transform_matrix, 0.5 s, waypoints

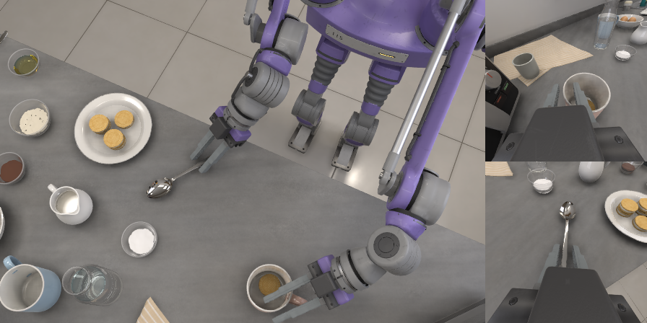R 563 -219 14, 61 -36 -70, -51 -86 0, 26. L 776 53 88, 66 -56 -50, -65 -76 0, 28. Camera 818 24 951, -30 -16 -94, -43 90 -2
right matrix: 0.607 -0.507 0.612 0.563 -0.357 -0.862 -0.360 -0.219 0.710 0.000 -0.704 0.014; gripper: 0.026
left matrix: 0.383 -0.645 0.661 0.776 -0.321 -0.764 -0.560 0.053 0.866 0.003 -0.499 0.088; gripper: 0.028

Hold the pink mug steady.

right matrix: 0.610 -0.501 0.614 0.564 -0.353 -0.866 -0.355 -0.218 0.709 0.000 -0.705 0.012; gripper: 0.000
left matrix: 0.384 -0.645 0.661 0.777 -0.320 -0.765 -0.560 0.053 0.866 0.003 -0.500 0.087; gripper: 0.000
